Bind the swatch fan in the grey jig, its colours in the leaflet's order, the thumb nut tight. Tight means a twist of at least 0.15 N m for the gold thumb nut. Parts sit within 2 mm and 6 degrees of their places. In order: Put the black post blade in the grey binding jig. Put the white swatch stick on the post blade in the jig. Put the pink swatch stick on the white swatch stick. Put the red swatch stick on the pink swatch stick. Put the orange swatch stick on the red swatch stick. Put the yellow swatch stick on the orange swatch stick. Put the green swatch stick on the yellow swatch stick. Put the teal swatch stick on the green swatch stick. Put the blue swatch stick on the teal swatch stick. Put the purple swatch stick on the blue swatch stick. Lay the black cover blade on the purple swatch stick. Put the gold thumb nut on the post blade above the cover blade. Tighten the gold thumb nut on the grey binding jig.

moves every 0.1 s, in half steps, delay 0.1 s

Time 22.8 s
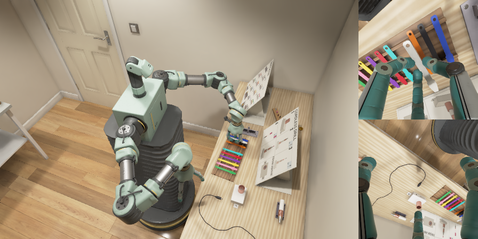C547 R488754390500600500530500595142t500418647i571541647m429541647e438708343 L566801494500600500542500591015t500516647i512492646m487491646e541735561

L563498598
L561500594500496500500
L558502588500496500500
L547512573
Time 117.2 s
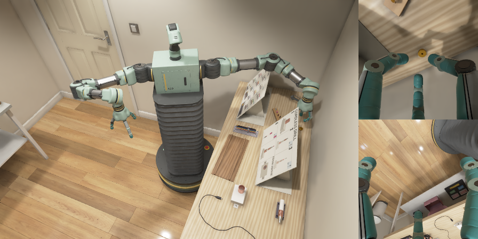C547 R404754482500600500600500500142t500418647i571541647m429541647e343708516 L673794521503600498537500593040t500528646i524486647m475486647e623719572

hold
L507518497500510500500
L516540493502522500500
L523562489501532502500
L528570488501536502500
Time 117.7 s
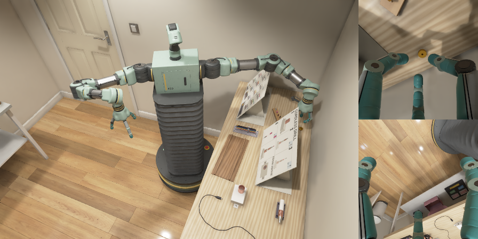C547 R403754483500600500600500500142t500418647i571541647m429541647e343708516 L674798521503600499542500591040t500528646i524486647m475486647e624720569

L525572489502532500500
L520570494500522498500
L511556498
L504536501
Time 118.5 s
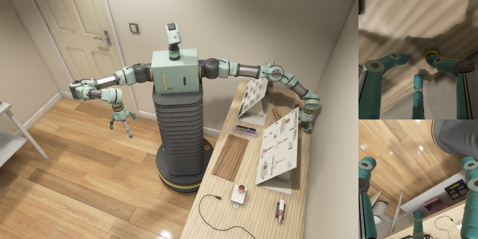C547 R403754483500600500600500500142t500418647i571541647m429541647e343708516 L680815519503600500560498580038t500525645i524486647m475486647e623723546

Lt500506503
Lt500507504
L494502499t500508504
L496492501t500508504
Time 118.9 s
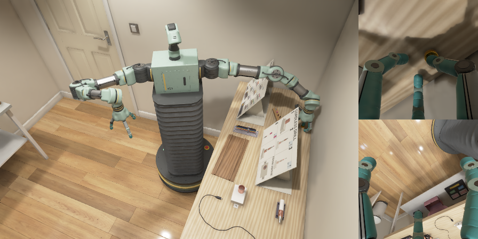C547 R403754483500600500600500500142t500418647i571541647m429541647e343708516 L680815519503600501560498580038t500525645i524486647m475486647e623723546

L505488512t500508504
L517488525
L518490529t500504501
L514492526t500499499
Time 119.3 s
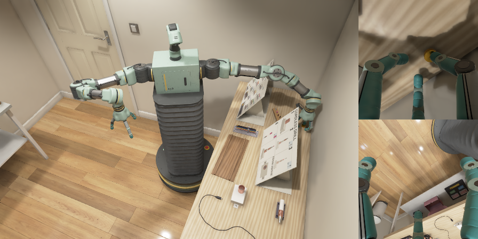C547 R404754482500600500600500500142t500418647i571541647m429541647e343708516 L682814521502600500560499580043t500533649i524486647m475486647e624722548

L507492516t500496498
L502494509t500496498
hold
Lt500498499
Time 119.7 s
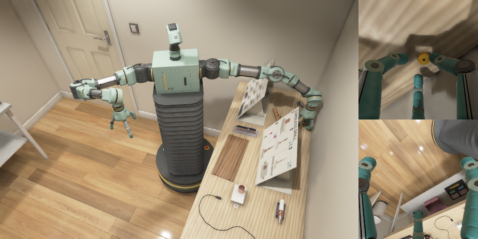C547 R403754482500600500600500500142t500418647i571541647m429541647e343708516 L683813523502600499560500580041t500529647i524486647m475486647e624723547

hold
hold
L501496506500510500500
L506496510500520498500
L507498512499526498500
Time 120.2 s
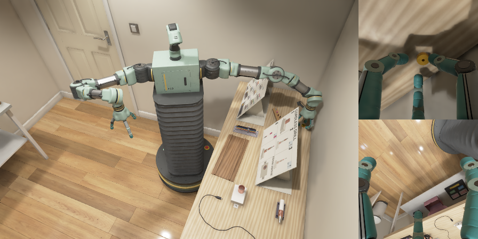C547 R404754482500600500600500500142t500418647i571541647m429541647e343708516 L684813524502600499564499577040t500528647i524486647m475486647e623724547

L506500510499526498500
L504506507499518498500
L501510504
L499512504e497520493
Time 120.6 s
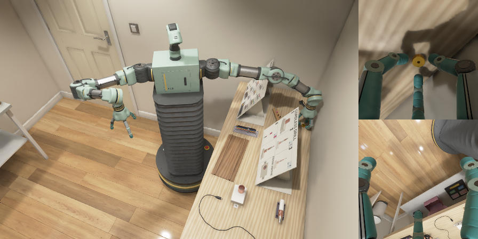C547 R404754483500600500600500500142t500418647i571541647m429541647e343708516 L685815525503600498573499568040t500528647i524486647m475486647e623726546

L497510503
L497506503
hold
hold
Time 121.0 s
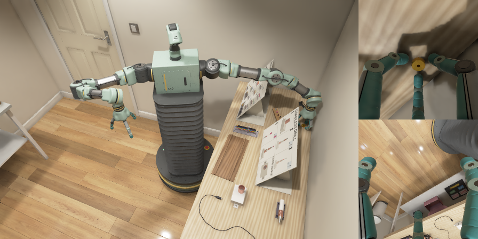C547 R404754482500600500600500500142t500418647i571541647m429541647e343708516 L685817525503600498573499568040t500528647i524487647m475486647e623727546

hold
L500498502501500502500t500495500i495502500m504502500
L500498500503500505500
Lt500495500m504502500
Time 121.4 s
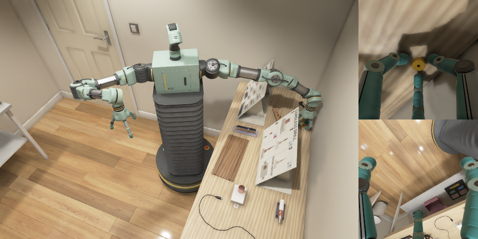C547 R404754483500600500600500500142t500418647i571541647m429541647e343708516 L685817525502600499573499568036t500526647i522487647m477487647e623728545

Lt500495500i495503500m504502500
Lt500495500i496502500m504502500
Lt500495500i496502500m504502500
Lt500495500i495503500m504503500
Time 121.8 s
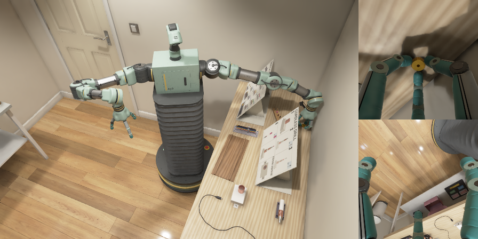C547 R404754482500600500600500500142t500418647i571541647m429541647e343708516 L685817525501600500573500568025t500520647i517490647m481489647e622732542

Lt500501500i501500500m504503500
Lt500498499i498502499m502501499
Lt500495497i494504496m506503496
Lt500493497i492504496m506503496
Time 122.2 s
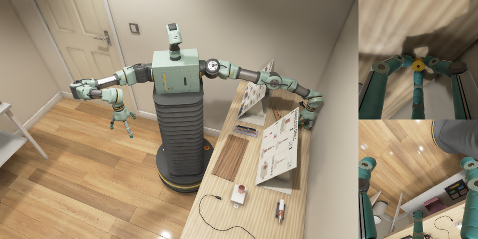C547 R404754482500600500600500500142t500418647i571541647m429541647e343708516 L685817525501600500573500568022t500519647i517491647m483491647e622732542

Lt500495498i494503497m505503497
hold
hold
Lt500495498
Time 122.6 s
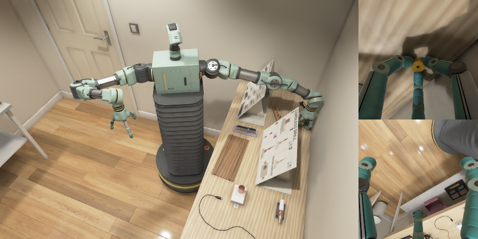C547 R404754482500600500600500500142t500418647i571541647m429541647e343708516 L686817525501600500573500568020t500518646i515491646m483491646e622732542

Li494504498m506503498
L495488503
L495476505i494504497
L486458507i493504497
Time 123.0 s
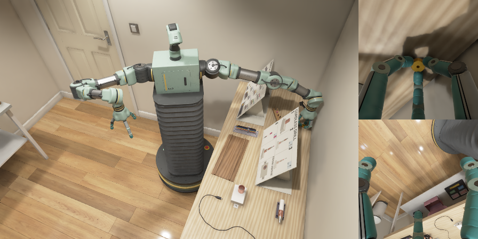C547 R404754482500600500600500500142t500418647i571541647m429541647e343708516 L685816525501600500573500568020t500517646i515491647m483491646e622732542

L478446507
L472446506t500494498m507503497
L476454505
L485470505m507504497e503482538
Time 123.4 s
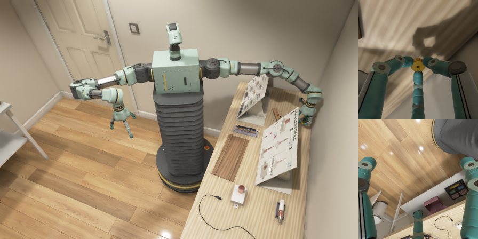C547 R403754483500600500600500500142t500418647i571541647m429541647e343708516 L681807526501600499573500568020t500517646i515491646m483490646e624720557

Li493505497e502490511
Li493505496
L498496501i492505496m508504496
hold
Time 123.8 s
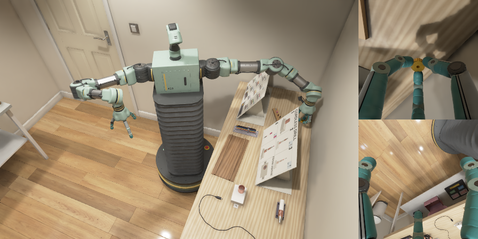C547 R404754482500600500600500500142t500418647i571541647m429541647e343708516 L681806526501600500573499568020t500517646i515491646m483491646e624719559

hold
hold
hold
L480480508
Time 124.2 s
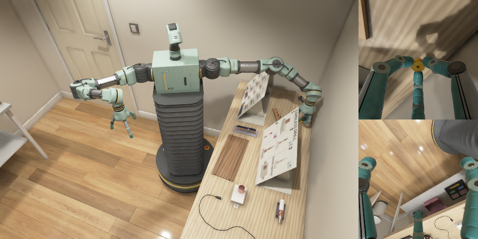C547 R404754483500600500600500500142t500418647i571541647m429541647e343708516 L681806526501600500573500568020t500517647i515491646m484491646e624719559

L462462514
L439436523
L424418527500498500500
L413406531500494500500
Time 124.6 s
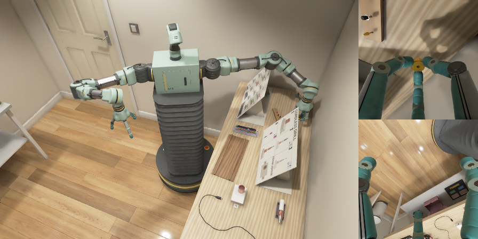C547 R404754482500600500600500500142t500418647i571541647m429541647e343708516 L674799528501600500573500568020t500517647i515491646m484491646e624715570

L409404528500490500500
L406404523500486502500
L406406515500486502500
L404406504500486502500
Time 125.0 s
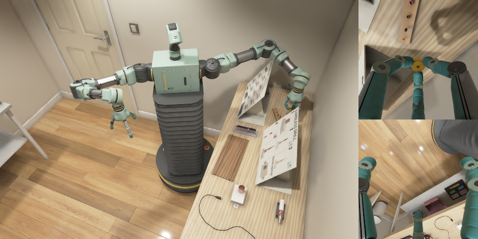C547 R403754482500600500600500500142t500418647i571541647m429541647e343708516 L656780533502600500568499574020t500517647i515491646m484491646e618703591

L403408492500486502500
L404416471500486502500
L405426451499486504500
L406448430501488504500
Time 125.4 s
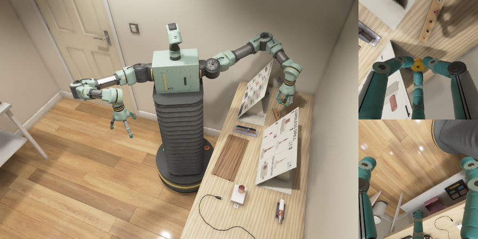C547 R403754483500600500600500500142t500418647i571541647m429541647e344708516 L641766530502600499562499579020t500517647i515491646m484491646e615698596

L407468416501488504500
L409490408500486502500
L411502405500486502500e534540416
L414514404500486502500
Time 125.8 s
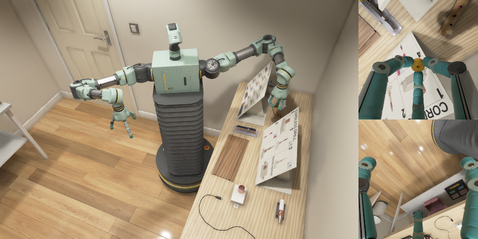C547 R403754482500600500600500500142t500418647i571541647m429541647e344708516 L625761515501600500555499583020t500517647i515491646m484491646e618697587

L416520402500486502500
L418524403500486500500
L418526403500486500500
L416526402498488501500
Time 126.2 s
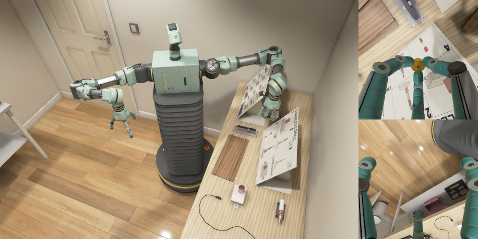C547 R404754482500600500600500500142t500418647i571541647m429541647e343708516 L610765497501600500548499588020t500517647i515491646m484491646e623706569

L416526402498488501500t500493497i493506496m507504497
L416524402498486501500
L418524403500486500500
L420524405
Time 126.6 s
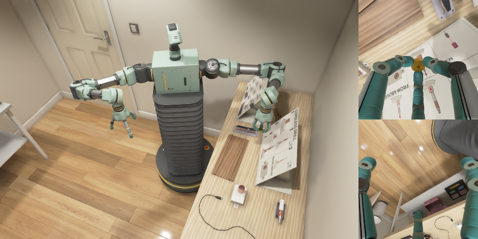C547 R403754482500600500600500500142t500418647i571541647m429541647e343708516 L595770479500600500540500592020t500517647i515492646m484491646e624718546

L425524410
L437518428
L455512448
L473504473
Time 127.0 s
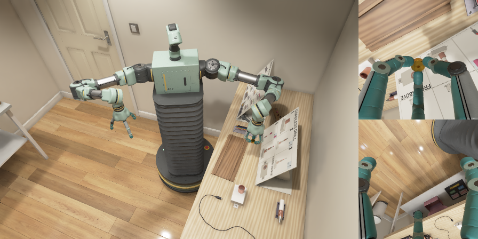C547 R403754482500600500600500500142t500418647i571541647m429541647e343708516 L582775463500600501538499593020t500517647i515492646m484491646e616728523

hold
hold
hold
hold
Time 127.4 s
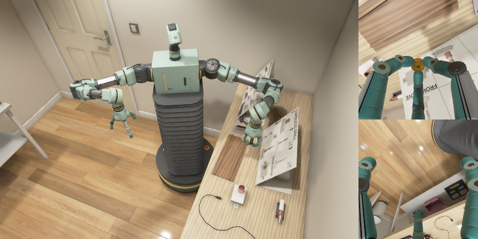C547 R403754483500600500600500500142t500418647i571541647m429541647e343708517 L580775461500600500538500593020t500517647i515492646m484491646e616729521

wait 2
L501498502
hold
L501500504i492504496
hold
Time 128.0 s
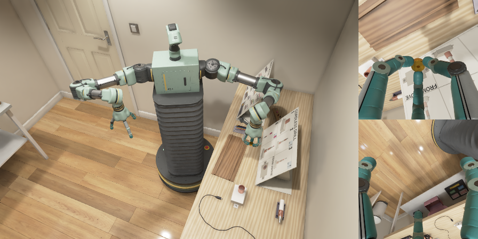C547 R403754482500600500600500500142t500418647i571541647m429541647e343708516 L581775461500600500538500593020t500517647i515492646m484491646e616729521

hold
L500496502
hold
B500498503
B501492512
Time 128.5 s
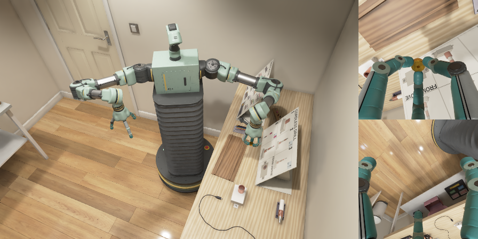C547 R404754482500600500600500500142t500418647i571541647m429541647e343708516 L581776462500600500538500593020t500517646i515491646m483491646e616729522

B503483525
B505474538
B507467549
B509460559
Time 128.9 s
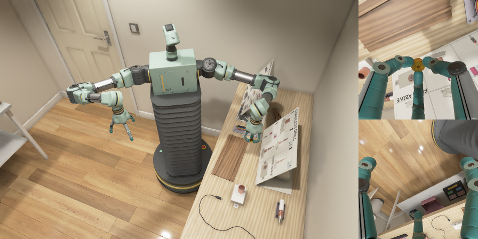C547 R403754473500600500599500510142t500418647i571541647m429541647e339708500 L582776471500600500528500596020t500517646i515491646m483491646e610729534

B510455567
B511452573
B512450576
B512449576
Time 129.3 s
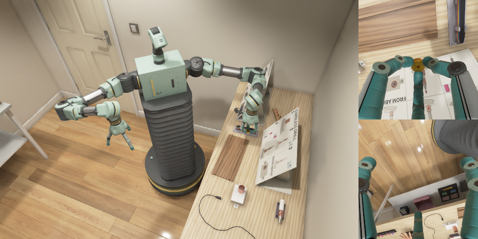C547 R405754453500600500595500531142t500418647i571541647m429541647e337708466 L580775489500600500507500600020t500517646i515491646m483491646e594729557

B512451574
B511454570
B510458563
B508464554
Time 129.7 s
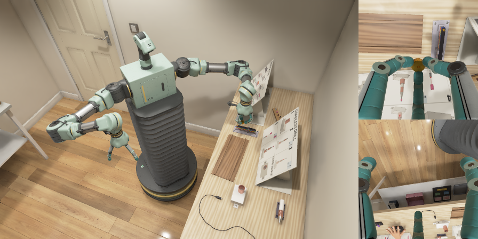C547 R410754434500600501586500550142t500418647i571541647m429541647e342708434 L574775506500600500486500599020t500517646i515491646m483491646e574729576

B506471544
Li493506497m507503498 B504479532
B502488519
hold
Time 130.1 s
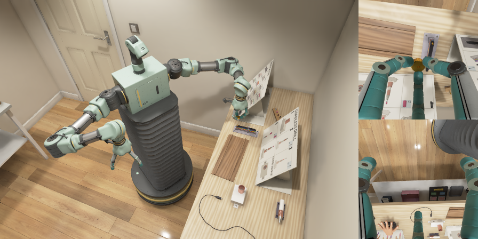C547 R414754426500600501581500559142t500418647i571541647m429541647e346708420 L570775513500600500476500597020t500517646i515491646m483491646e564729583

hold
hold
hold
hold
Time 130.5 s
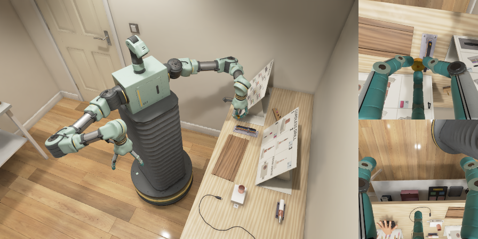C547 R415754427500600500581500559142t500418647i571541647m429541647e346708418 L571776515500600500476500597020t500517646i516492647m484490647e563729584

L501510507
L504528517
L512552532
L518566540
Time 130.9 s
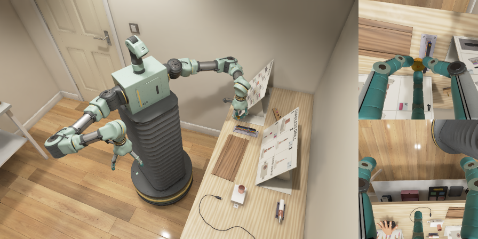C547 R415754426500600500581500559142t500418647i571541647m429541647e346708418 L571779516500600500476500597020t500517646i516492647m484490647e563729585

L518574540
L514572532i492505496m507504497
L508560522
L503544513
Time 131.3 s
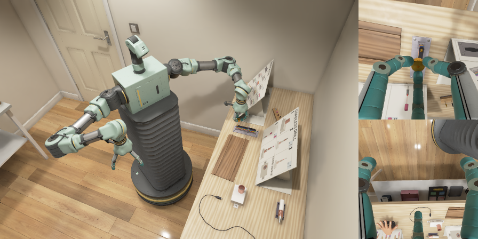C547 R415754427500600500581500559142t500418647i571541647m429541647e346708418 L574792522500600500476500597020t500517646i516491647m484490647e560733591

L500524506
hold
hold
hold
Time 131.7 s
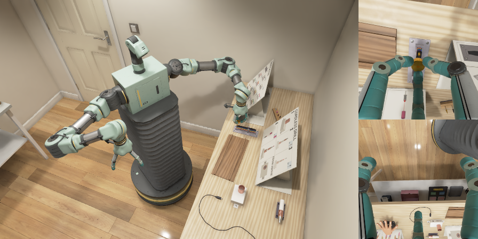C547 R415754426500600500581500559142t500418647i571541647m429541647e346708418 L575797523500600500476500597020t500517646i515491647m484490647e560734592

L497506503500498500500
L497516503500496500500
L495524504500494500500
L497526503500492500500
L497524503
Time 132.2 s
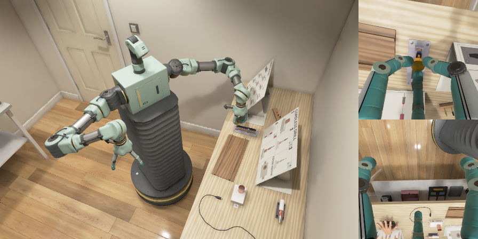C547 R415754426500600500581500559142t500418647i571541647m429541647e346708418 L574800524500600500473500596020t500517646i515491647m484490647e559736592

L498520501
L498510501
hold
hold
